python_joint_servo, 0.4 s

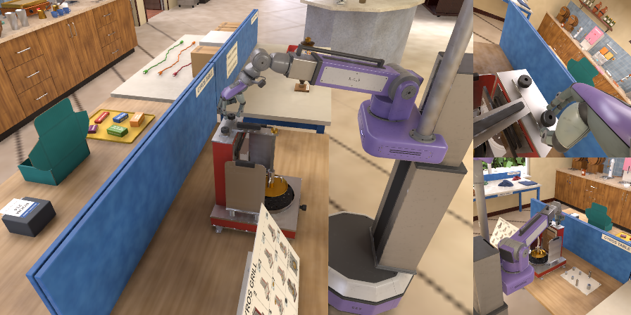R joints -18 102 73 3 -66 -5, 658 228 420, -1 -1 -100, 92 40 -1, 34, tips 14 23 122, 23 71 123, 6 72 123, -8 30 73, -18 31 66. Torso joints 707. Base. Camera 401 1303 1021, 18 -79 -59, -98 -21 -1
arm.servo_j([-0.322, 1.781, 0.073, 0.052, -1.146, -0.092])
arm.gripper.move(0.034)
arm.move_thumb(0.014, 0.023, 0.122)
arm.move_index(0.023, 0.071, 0.123)
arm.move_middle(0.006, 0.072, 0.123)
arm.move_ring(-0.008, 0.030, 0.073)
arm.move_little(-0.018, 0.031, 0.066)
torso.move(0.707)
base.move(0.000, 0.000, 0.000)

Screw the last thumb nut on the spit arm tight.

arm.servo_j([-0.198, 1.760, 0.130, 0.556, -1.429, -1.039])
arm.move_middle(0.006, 0.071, 0.123)
arm.move_ring(-0.009, 0.031, 0.077)
arm.move_little(-0.018, 0.032, 0.069)
